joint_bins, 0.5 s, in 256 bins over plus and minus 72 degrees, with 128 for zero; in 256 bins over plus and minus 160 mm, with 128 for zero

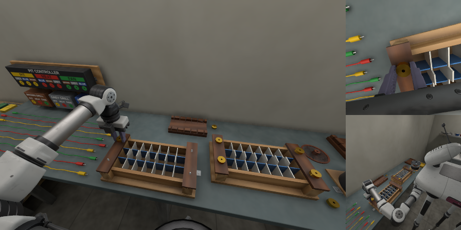R joints -95 94 80 105 83 99 169, 595 327 956, -1 0 -100, 0 -100 0, 29. Torso joints 606. Base. Camera 254 16 1409, 77 15 -63, 19 -98 0

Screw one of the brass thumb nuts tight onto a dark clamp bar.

128 128 128 128 128 128 128 101 128 128 128 128
